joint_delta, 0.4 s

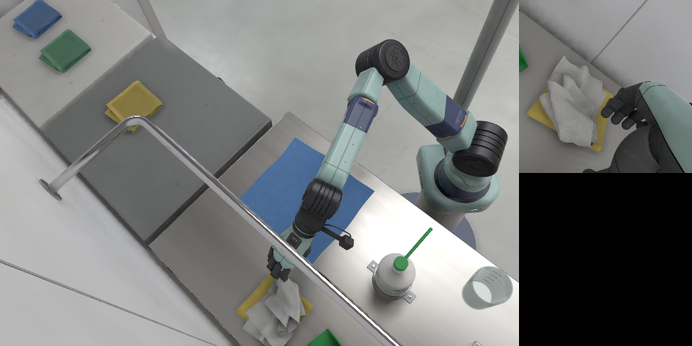R joints -63 -52 -92 92 -68 50 26, 324 -516 118, 4 -4 -100, 70 -72 6, 64, tips 15 7 124, 21 86 125, 4 86 125, -13 87 121, -27 89 109. Camera 616 -443 1295, -43 -12 -90, 1 99 -14

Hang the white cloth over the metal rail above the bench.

R491497490498496498502499t500500500i500500500m500500500r500500500l500500500
